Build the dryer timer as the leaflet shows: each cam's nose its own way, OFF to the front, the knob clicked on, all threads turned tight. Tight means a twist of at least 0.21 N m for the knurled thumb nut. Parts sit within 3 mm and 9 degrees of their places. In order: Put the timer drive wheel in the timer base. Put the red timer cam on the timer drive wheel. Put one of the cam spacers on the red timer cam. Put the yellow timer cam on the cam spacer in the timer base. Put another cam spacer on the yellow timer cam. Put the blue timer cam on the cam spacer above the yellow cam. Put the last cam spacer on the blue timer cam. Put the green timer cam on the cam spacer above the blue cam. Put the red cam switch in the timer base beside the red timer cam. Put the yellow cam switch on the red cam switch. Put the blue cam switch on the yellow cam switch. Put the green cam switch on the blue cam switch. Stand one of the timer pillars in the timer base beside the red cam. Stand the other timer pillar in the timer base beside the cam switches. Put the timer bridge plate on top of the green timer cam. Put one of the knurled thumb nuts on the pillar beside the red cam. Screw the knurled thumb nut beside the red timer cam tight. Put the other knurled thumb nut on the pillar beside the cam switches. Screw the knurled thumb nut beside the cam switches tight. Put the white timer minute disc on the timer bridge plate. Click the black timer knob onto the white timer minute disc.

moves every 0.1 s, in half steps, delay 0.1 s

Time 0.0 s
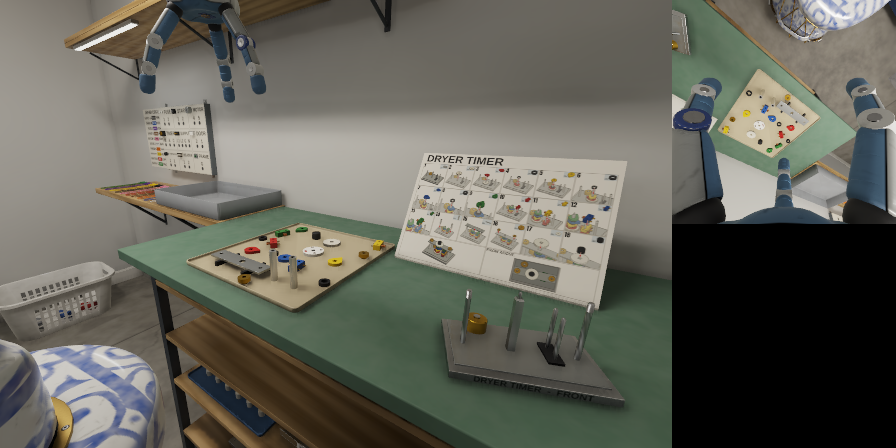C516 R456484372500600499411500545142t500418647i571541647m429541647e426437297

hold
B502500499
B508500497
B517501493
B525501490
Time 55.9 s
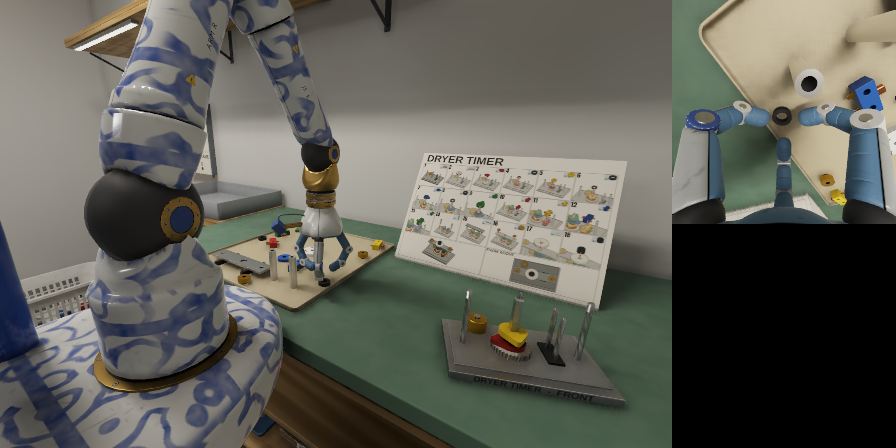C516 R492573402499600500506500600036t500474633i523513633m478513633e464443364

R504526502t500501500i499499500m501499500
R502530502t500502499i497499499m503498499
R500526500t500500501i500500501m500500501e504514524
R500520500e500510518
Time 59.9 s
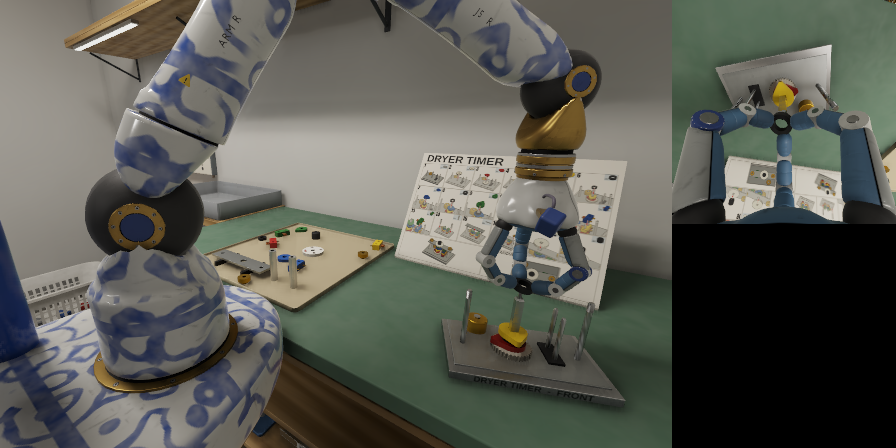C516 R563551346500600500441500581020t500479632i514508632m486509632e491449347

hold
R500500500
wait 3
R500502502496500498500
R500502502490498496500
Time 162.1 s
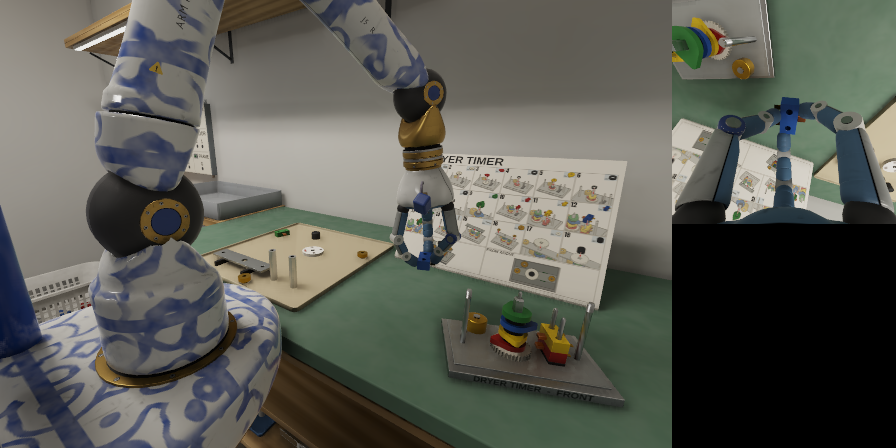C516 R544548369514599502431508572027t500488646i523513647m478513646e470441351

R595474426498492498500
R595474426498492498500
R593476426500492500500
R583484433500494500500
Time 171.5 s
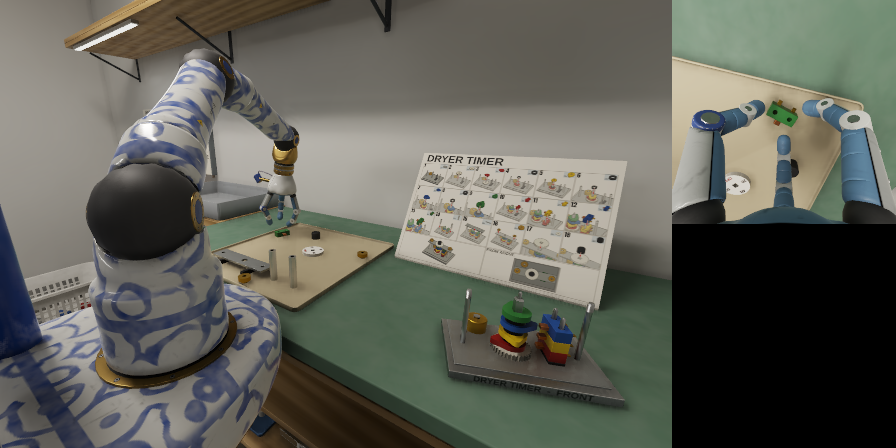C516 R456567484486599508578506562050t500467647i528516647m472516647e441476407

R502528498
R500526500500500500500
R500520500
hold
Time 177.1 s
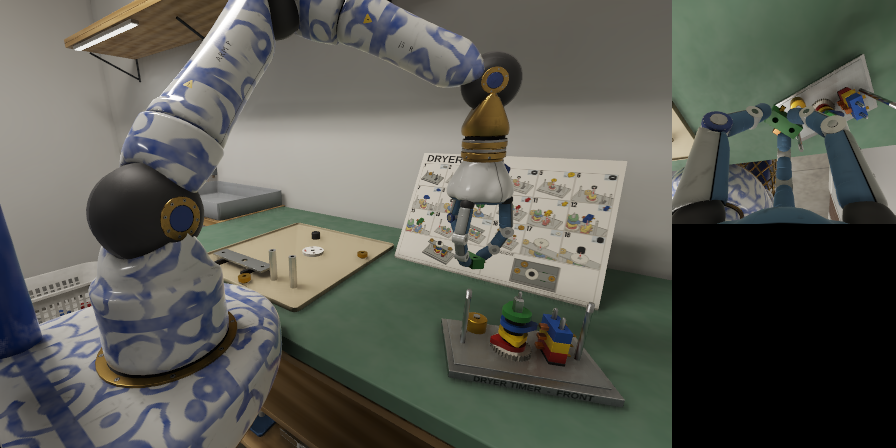C516 R557546365506600505521503402027t500475647i511506646m478513647e477454379

R567486419502540496500
R565490425502536496500e562530487
R557496433502532496500t500504499m506496498e556532485
R539514453502522498500i496499498m507496497
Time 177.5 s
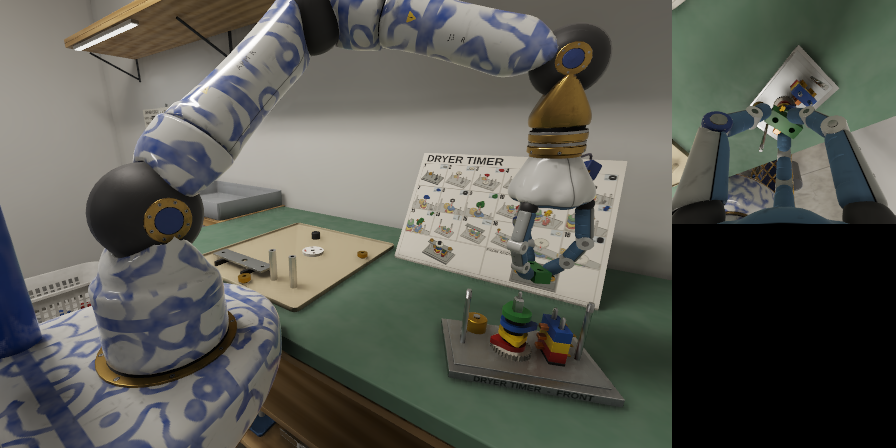C516 R573544346509599504490505401027t500475647i511506646m478513647e495462374

R522528472500514498500t500505498i496498498
R510526488t500504499m506496498
R504518498t500503499i497499499m505496498
R500510500
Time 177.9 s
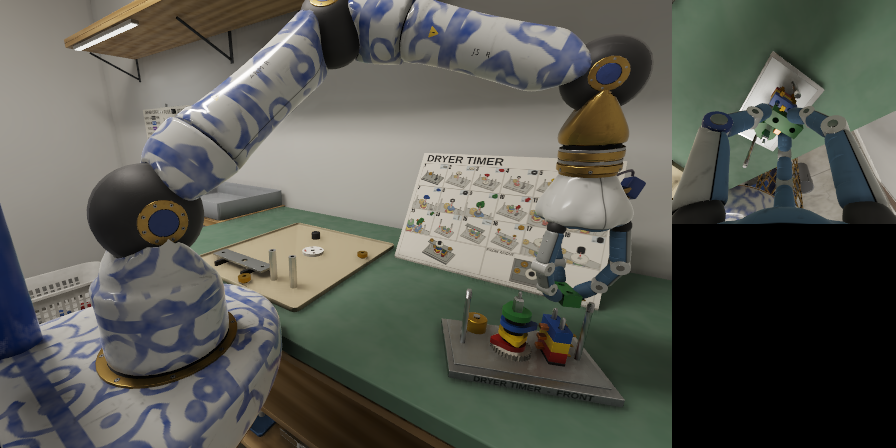C516 R577549343510599504483505402027t500475647i511506646m478514647e499465373

R500504500
hold
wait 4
R500506500502502502500
R500510502504502502500
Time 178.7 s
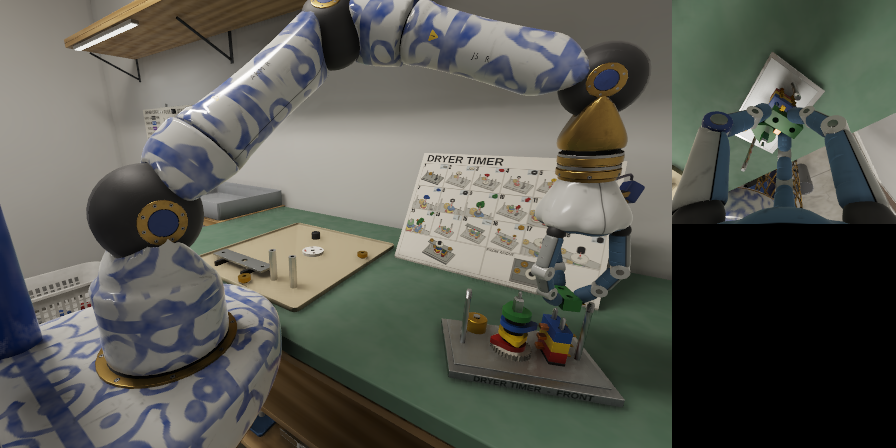C516 R577549343510599504484505401027t500475647i512507647m478514647e499466373

R500510502504500502500
R500510500504500502500
R500510500
R500510500
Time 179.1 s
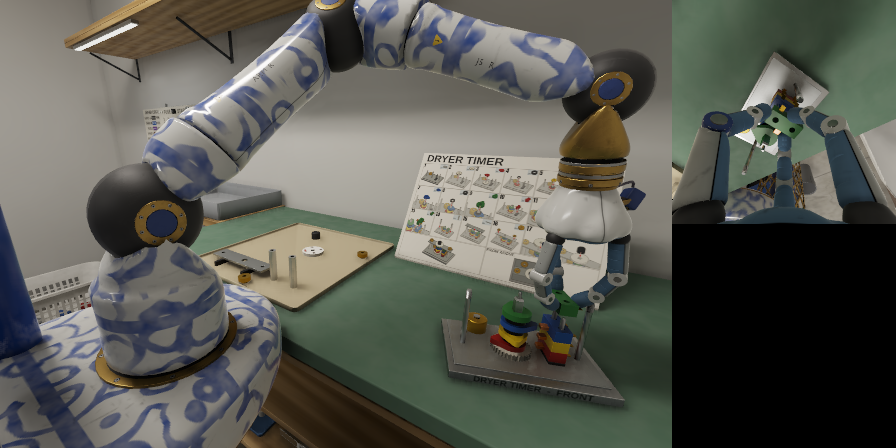C516 R577552343509599506483508402027t500475647i512507647m478514647e501467372

R500510500
R500512500
R500512500
R500512500
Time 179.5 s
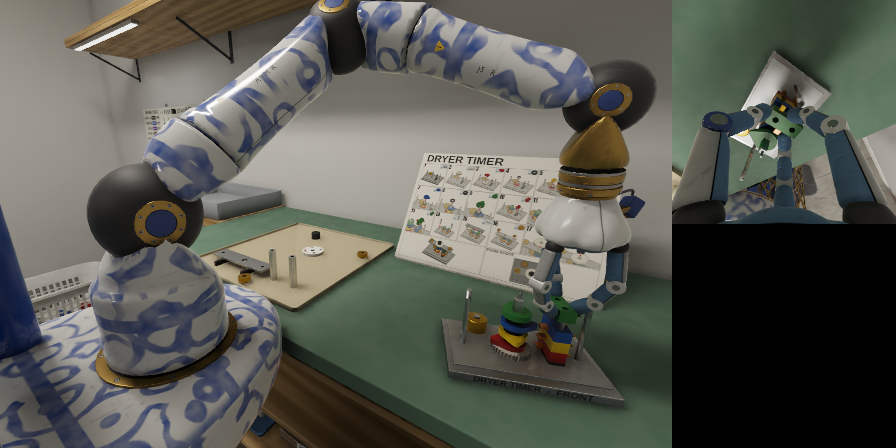C516 R577554343509599507482508402027t500475647i512506647m478514647e501467373

hold
hold
hold
R498508500
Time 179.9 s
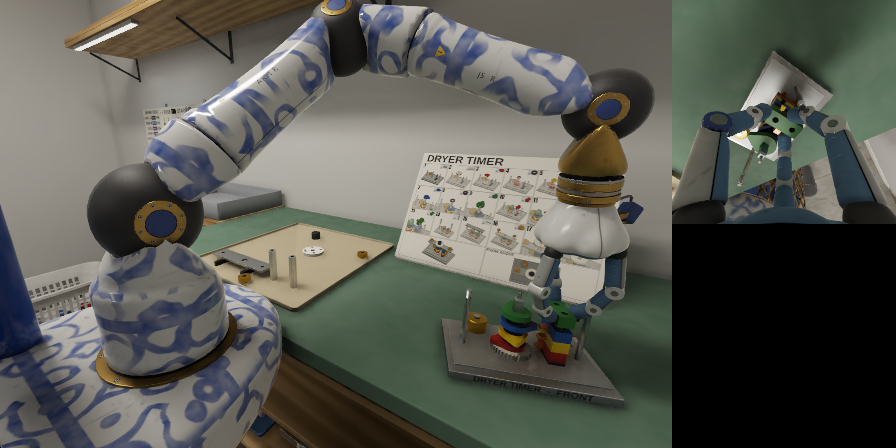C516 R577556343509599507482508402027t500475647i512506647m478513647e502468373

R498514500t500503499m504497499
R500510500500500502500t500501500i499500500m501499500
R500504500t500499500i501500500m499500500
Ri501501500m499501500
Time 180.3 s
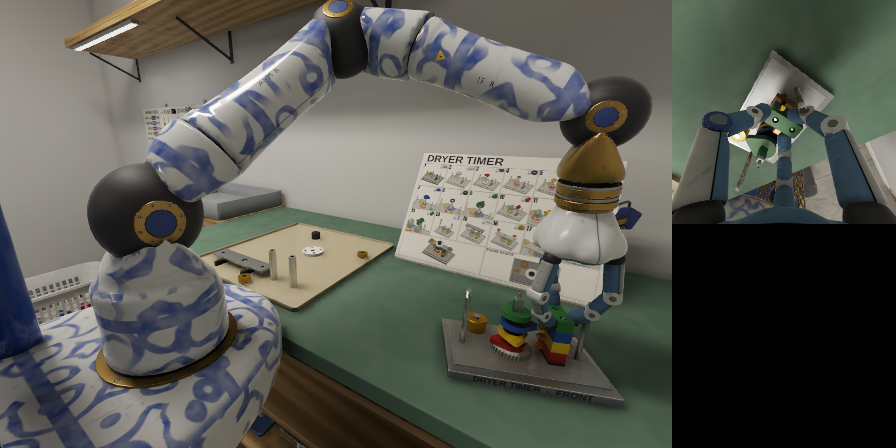C516 R577558343508599507482508402028t500474647i512506647m478514647e503469373

Rt500498500i502501500m498501500
Rt500497500i502502500m497502500
Rt500494500i507505500m495503500
Rt500496500i514509500m496502500
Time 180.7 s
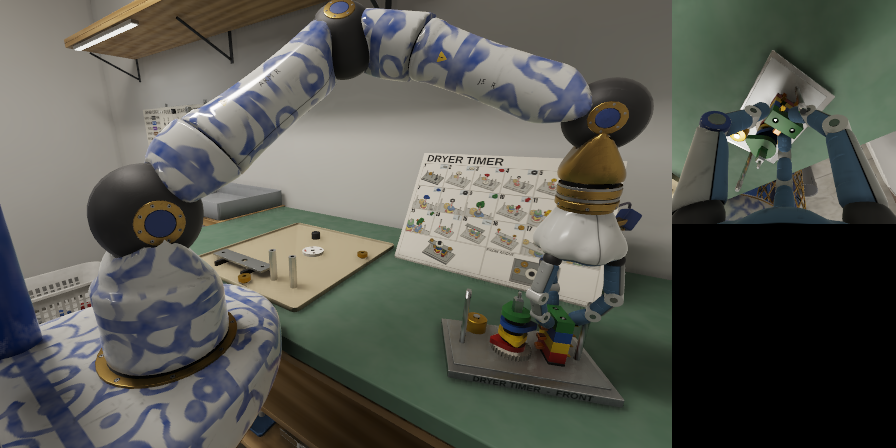C516 R577558343508599507482508402033t500471647i514507647m476515647e503469373

Rt500499500i516510500m498500500
Ri513508500m500499500
Ri505502500
Ri499499500
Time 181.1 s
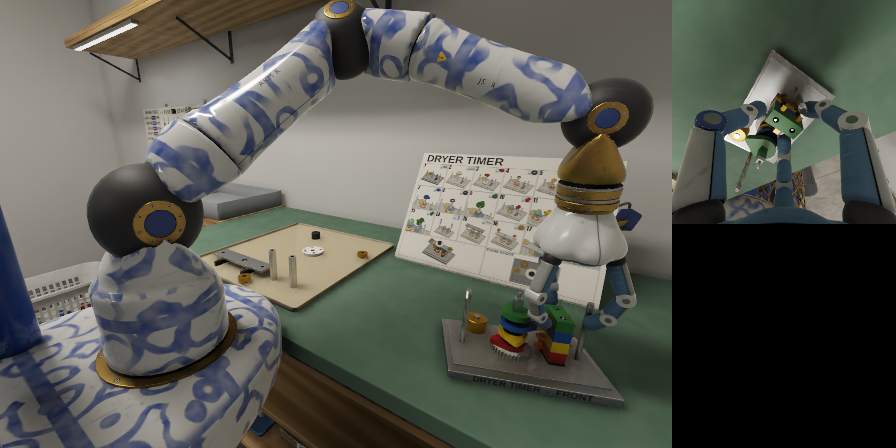C516 R577558343508599507482508402048t500469647i528517646m473516647e503469373

Ri497498500
hold
hold
R500486500
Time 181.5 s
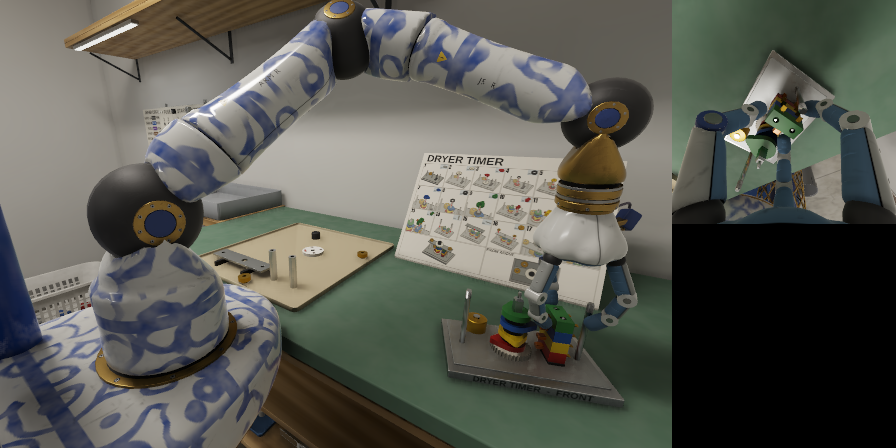C516 R577558343508599507482508402046t500469647i527516646m473516647e503469373

R498472500
R496450502
R490434506500498500500t500504500i498499500m503498500
R470442517498494500500t500506500i493496500m505497500e460468509
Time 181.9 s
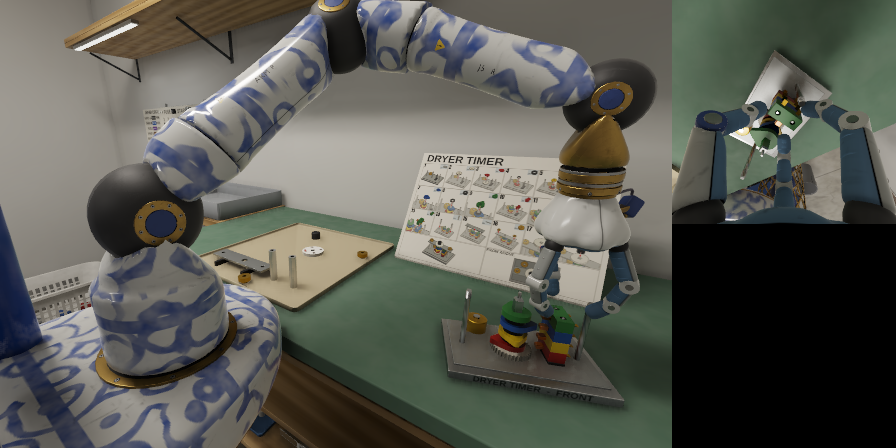C516 R576550343508599507483508402046t500469647i527516646m473516647e499464372

R448460529498488500500t500506500i492495500e444464517
R425482543498482502500t500506500i496498500m505497500e428460519
R409498554496478502500t500502500i499499500m503498500
R403506560496476502500t500505498i496497498m506497498
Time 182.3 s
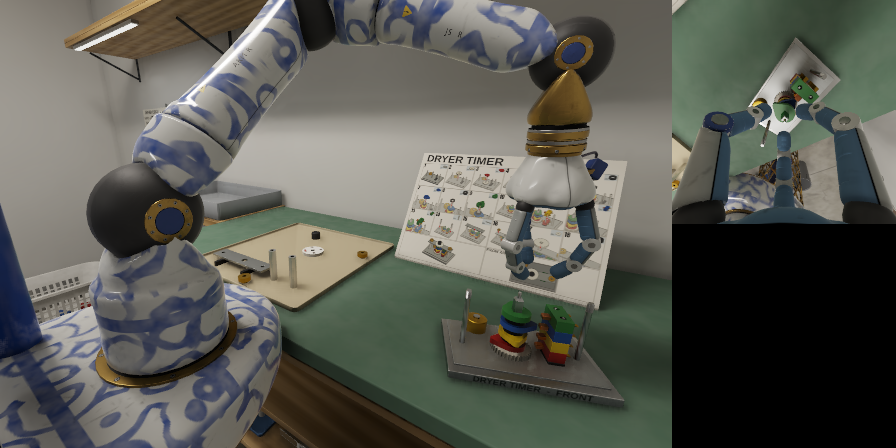C516 R563543351508600506493507400032t500477647i520512647m479512647e483455376

R401508560496478504500t500502500i498499500m502499500
R401510558496478504500t500503499i497499499m503498499
R399510558496476504500t500504499i496498499m504497498e410470492
R399508558496476504500t500499500i500500501m500500501e414476487
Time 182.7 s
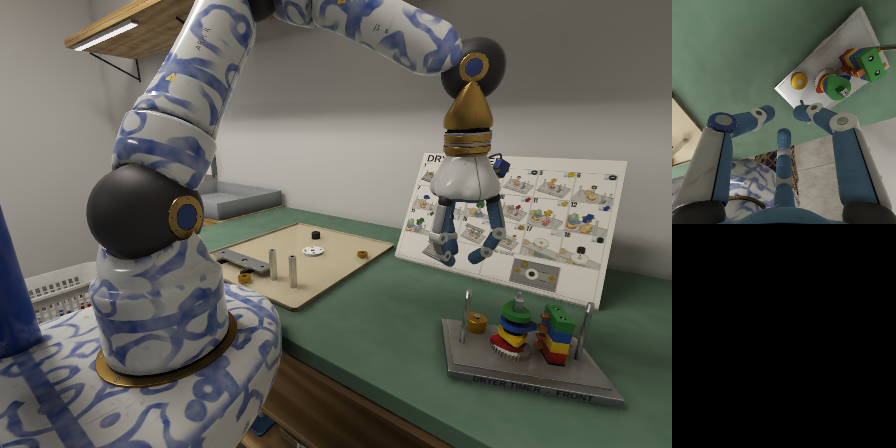C516 R544544362506600504508504400026t500480646i518511646m482511646e467449375

R401508560496476504500t500498501m499501501e416480481
R401508560498476504500i502501501e418486479
R399508560498478504500
R399508560496476504500
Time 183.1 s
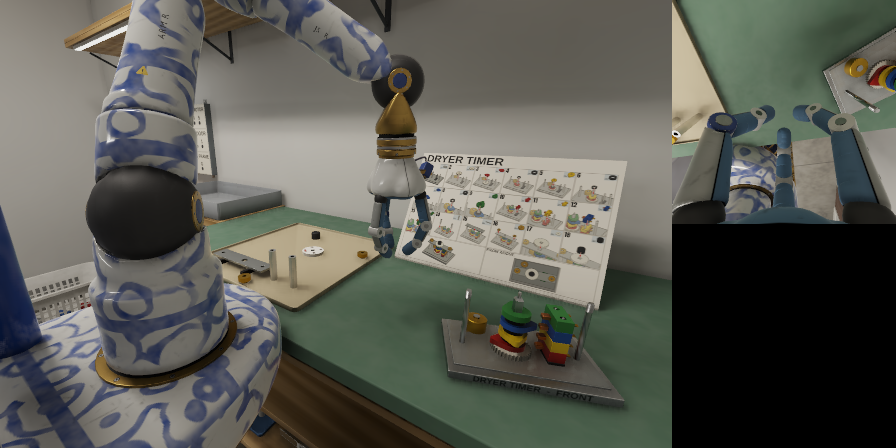C516 R522546375504600503527502404025t500479647i518510647m482510647e448444371

R399506558496476504500
R401506558498478504500
R401506558498478504500
R407506556498478504500
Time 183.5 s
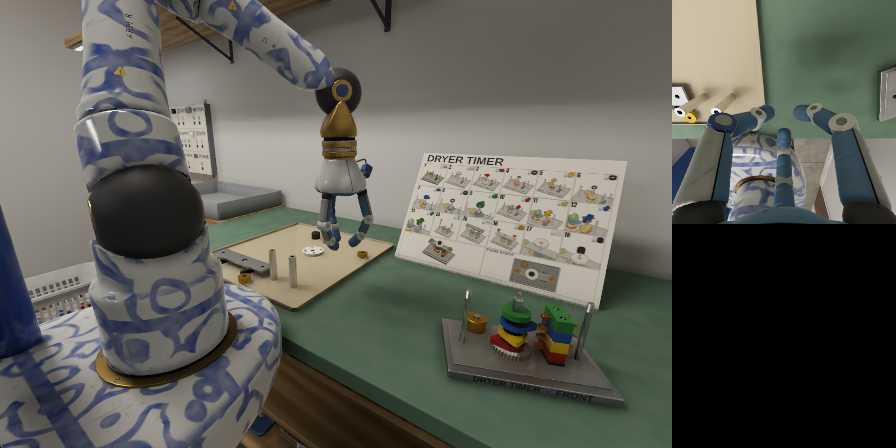C516 R497547389502600501545500411026t500479647i518511647m482510647e425446368

R413508552500478504500
R433512539500484504500
R454516527500490504500
R478516516
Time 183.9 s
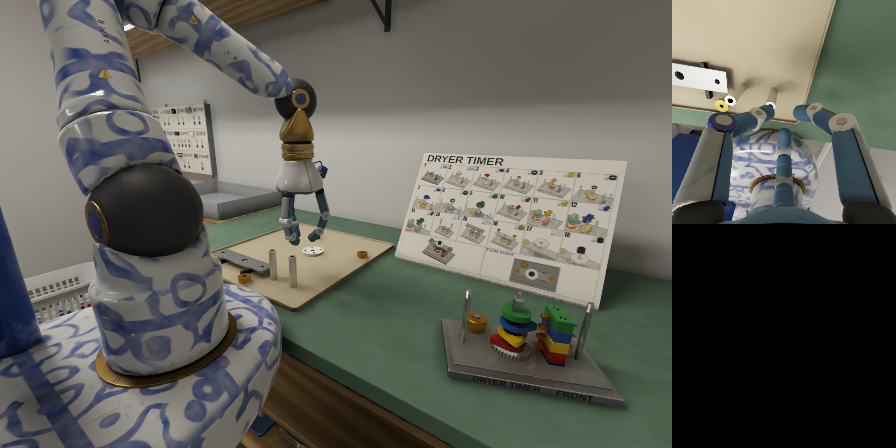C516 R480550399500600500557500418026t500479647i518511647m482510647e416449367

R492514506
R500508500
R500504500500498500500
R500502500
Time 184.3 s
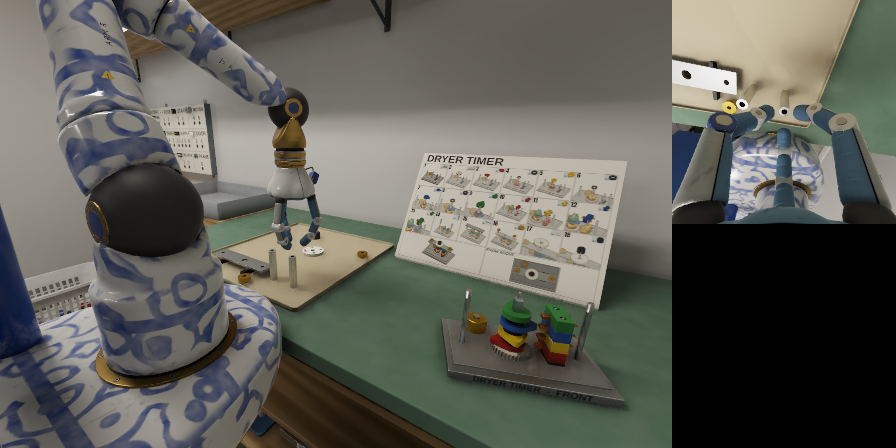C516 R478552400500600500558500419026t500479647i518511647m482510647e416449367

hold
hold
R498508498
R496518496
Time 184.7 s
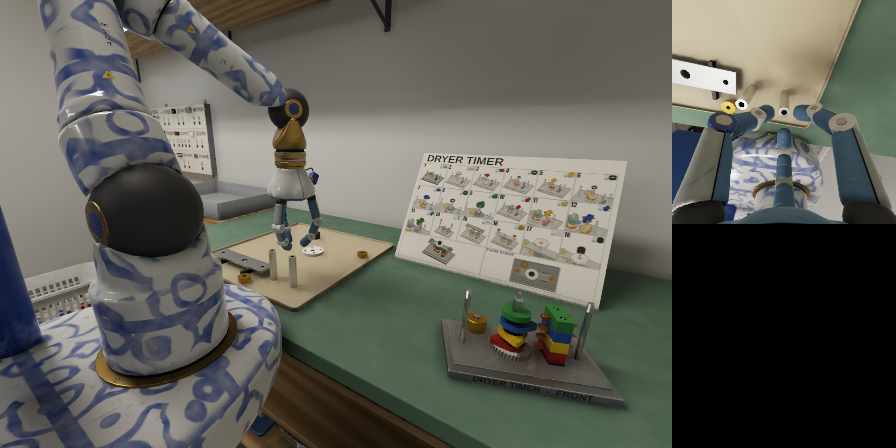C516 R478553400500600500559500419026t500479647i518511647m482510647e416449367

R496526496
R498530496
R498526498
R500520498
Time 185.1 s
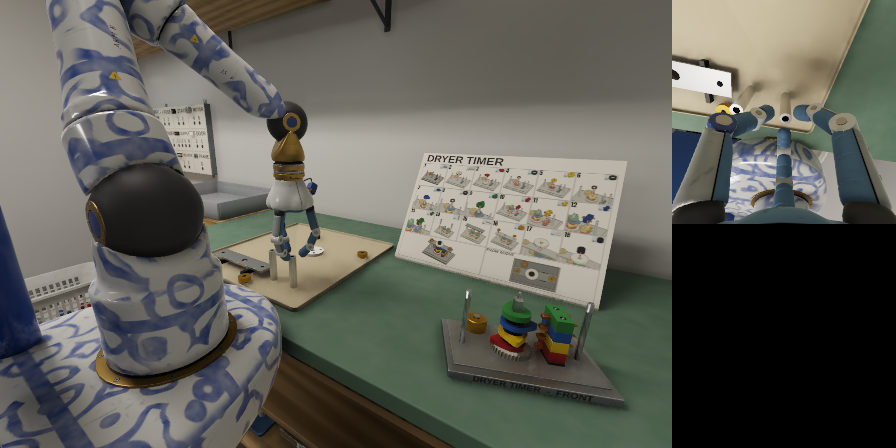C516 R477559399499600500559500419026t500479647i518511647m482511647e418449369

R500510500
hold
hold
Rt500503500i498499500m502498500
Rt500505500i496498500m504497500
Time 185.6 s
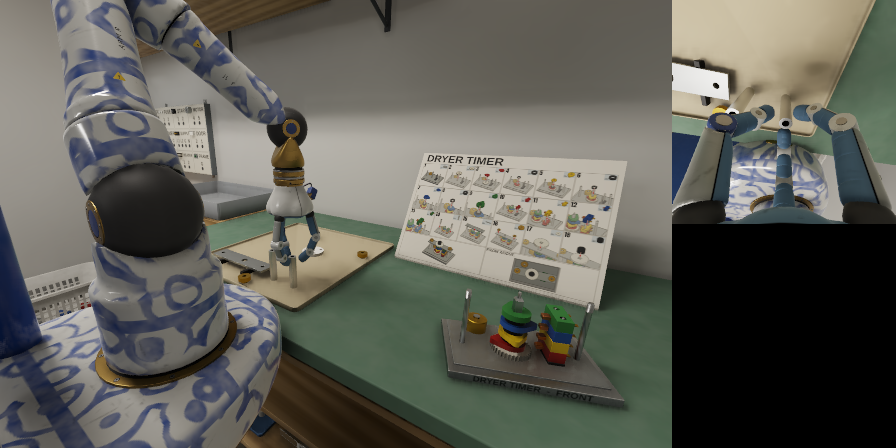C516 R477561399500600500559500419025t500479647i518510647m482510647e419449371

Rt500505500m504497500
Rt500505500i496497500m505498500
Rt500505500i496497500m505498500
Rt500505500i496497500m505497500
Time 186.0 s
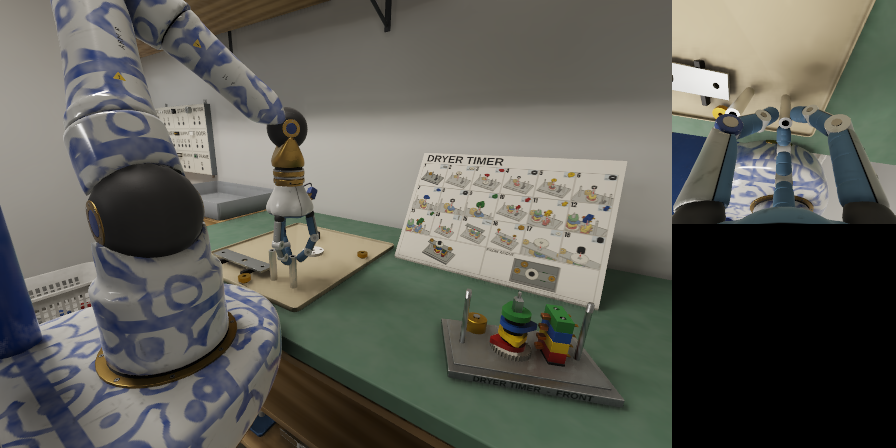C516 R477561399500600500559500419015t500485647i514508647m487508647e419449371

Rt500505500i499500500m500500499
Rt500503498i495498497m505497497
Rt500505496i491495494m509495494
Rt500507495i488492493m514492493
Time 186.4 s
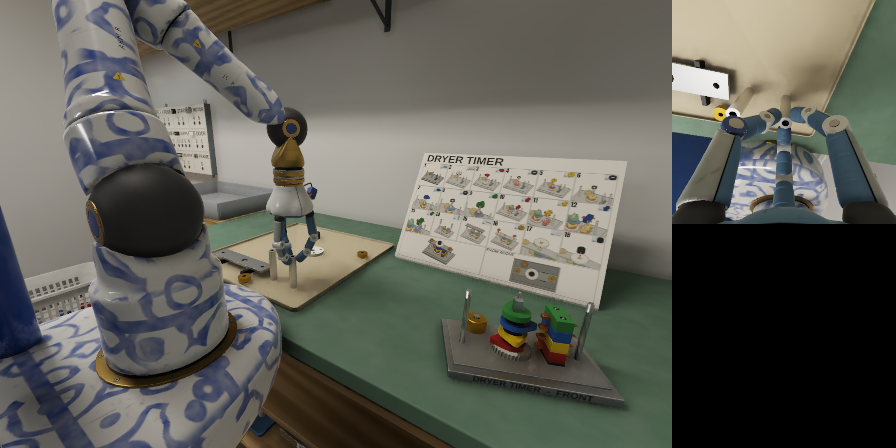C516 R477561399500600500559500419012t500488647i512507646m487507647e419449371

Rt500508496i489494494m513493493
hold
Rm512494494
hold
hold
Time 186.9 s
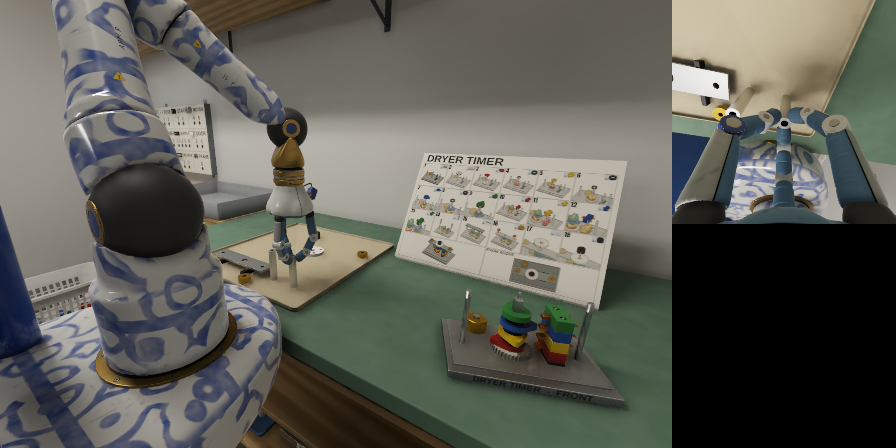C516 R477561399500600500559500419011t500488646i512507646m488507647e419449371

R500488500i490495495m511494494
R502474498t500507497i491496496
R510462492t500506497m510495495
R524458484i492496496
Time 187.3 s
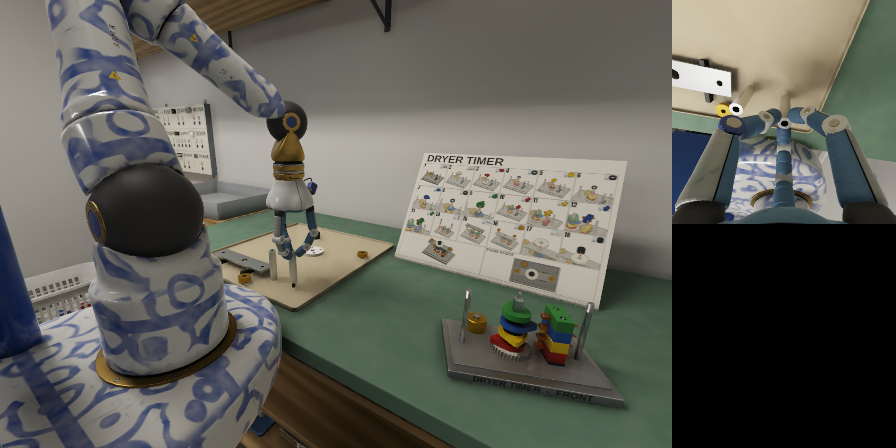C516 R478557399500600500559500419011t500488646i512507646m488507647e418449369

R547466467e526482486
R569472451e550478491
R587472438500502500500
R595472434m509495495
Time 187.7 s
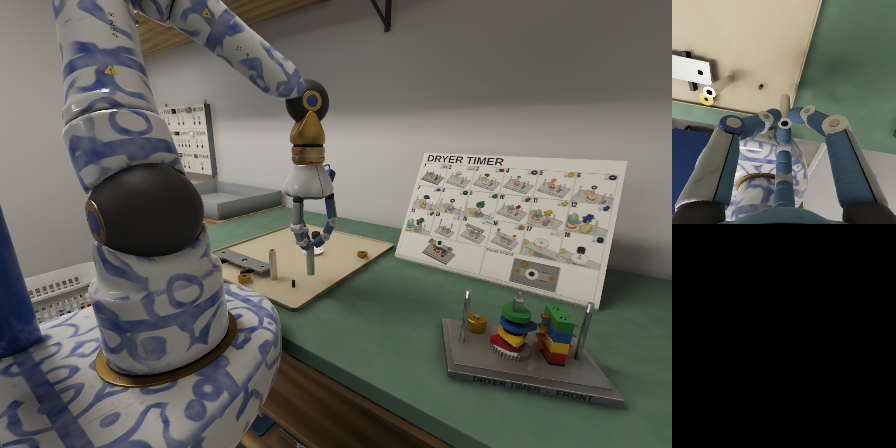C516 R490549391499600500558501419011t500488646i512507646m488507647e423445365

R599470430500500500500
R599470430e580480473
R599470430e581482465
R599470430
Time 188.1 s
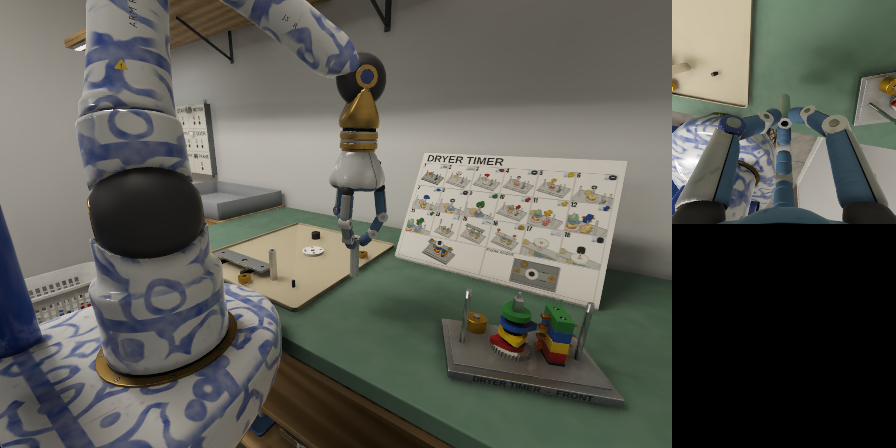C516 R511543375498600501558502419011t500488646i512507646m488507647e440441361

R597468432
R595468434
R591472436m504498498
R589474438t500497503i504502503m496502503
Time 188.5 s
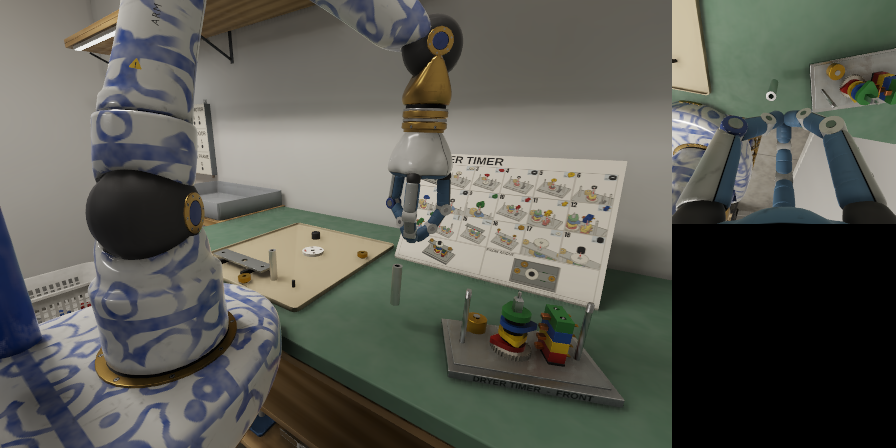C516 R532536361498600501558502419000t500492644i507504644m494504644e457440358

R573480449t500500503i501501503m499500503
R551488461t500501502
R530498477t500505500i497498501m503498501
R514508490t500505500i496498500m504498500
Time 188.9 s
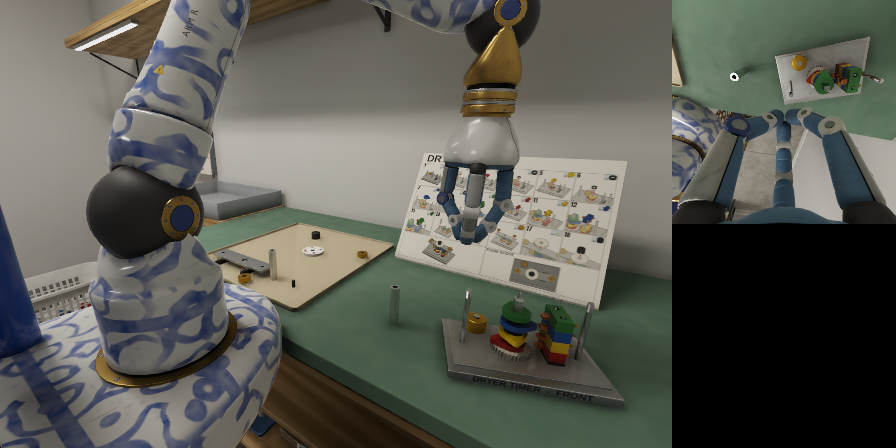C516 R546533351498600501558502419002t500492647i508505647m492504647e472445365

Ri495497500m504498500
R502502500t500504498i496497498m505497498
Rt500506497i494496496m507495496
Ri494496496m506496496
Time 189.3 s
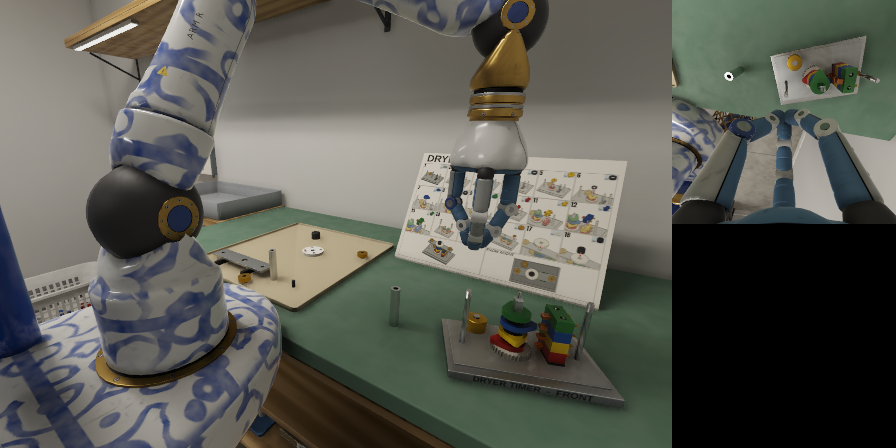C516 R547534350498600500558502419000t500493648i507504648m493504648e472446365

Rm507496496
Ri494496497
R496498502
R488500508
R474512518t500499498i499499498m501499498
R462528529t500490499i507504499m493504499
